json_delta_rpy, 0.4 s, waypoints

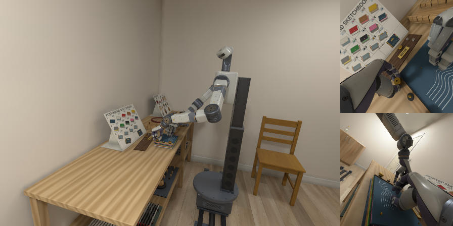R 430 313 50, 13 66 -74, 14 73 67, 10, tips 15 36 121, 24 61 125, 7 61 125, -10 40 66, -21 39 59. L 489 435 55, 0 1 -100, -96 27 0, 14, tips 11 -32 124, 23 -61 125, 5 -61 125, -10 -43 56, -22 -41 51. Base. Camera 41 1583 590, 29 -93 -25, -95 -31 5

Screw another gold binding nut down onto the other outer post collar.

{"right": {"position": {"x": 2.6, "y": -4.0, "z": -15.3}, "rotation": {"roll": -1.1, "pitch": 0.0, "yaw": -0.4}, "grip": 0.46, "thumb": {"thumb_x": -0.9, "thumb_y": -33.3, "thumb_z": 4.1}, "index": {"index_x": 0.0, "index_y": 0.1, "index_z": 0.0}, "middle": {"middle_x": 0.0, "middle_y": -0.1, "middle_z": -0.1}, "ring": {"ring_x": -0.1, "ring_y": -0.1, "ring_z": -0.1}, "little": {"little_x": 0.2, "little_y": 0.1, "little_z": -0.3}}, "left": {"position": {"x": 2.2, "y": 1.5, "z": -1.9}, "rotation": {"roll": 0.0, "pitch": 0.2, "yaw": -0.1}, "grip": 0.23, "thumb": {"thumb_x": 0.4, "thumb_y": 4.5, "thumb_z": -0.1}, "index": {"index_x": -0.1, "index_y": -4.5, "index_z": 0.1}, "middle": {"middle_x": -0.3, "middle_y": -4.8, "middle_z": 0.2}, "ring": {"ring_x": -0.1, "ring_y": -0.3, "ring_z": -0.2}, "little": {"little_x": 0.4, "little_y": 0.0, "little_z": 0.0}}, "base": {"forward": -0.2, "left": 0.0, "turn_left": 0.0}}
